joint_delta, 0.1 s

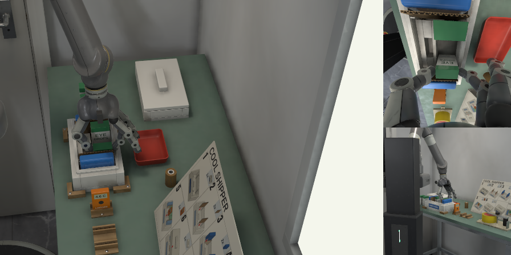R joints -18 39 -40 136 46 24 -41, 386 -153 103, -5 -12 -99, 86 -52 2, 50, tips 0 -38 176, 30 99 175, 0 36 178, -30 96 176. Torso joints 872. Base. Camera -331 -1225 1394, 51 51 -69, 74 -67 4

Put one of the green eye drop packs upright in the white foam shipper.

R491495489502489507505505t500497500i500500500m500503499r500500500 B500500500
